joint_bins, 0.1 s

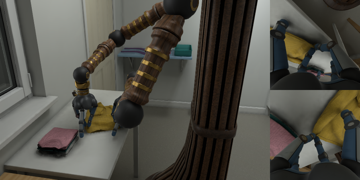R joints 12 60 -103 86 61 -77 -105, 552 107 856, -2 -1 -100, -99 -12 2, 0, tips 0 -10 182, 115 0 177, 0 7 183, -116 0 177. L joints 55 36 -132 120 9 -97 81, 384 42 826, 28 10 -95, -96 6 -28, 0, tips 0 11 174, 117 0 176, 2 -8 172, -116 0 177. Torso joints 510. Base. Camera 85 1178 1521, 17 -91 -38, -98 -18 -1

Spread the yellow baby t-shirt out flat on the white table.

128 128 127 129 128 128 134 0 128 128 128 128 128 128 128 128 128 128 128 128 127 128 128 128 126 127 129 0 128 128 128 128 128 128 128 128 128 128 128 128 128 128 128 128
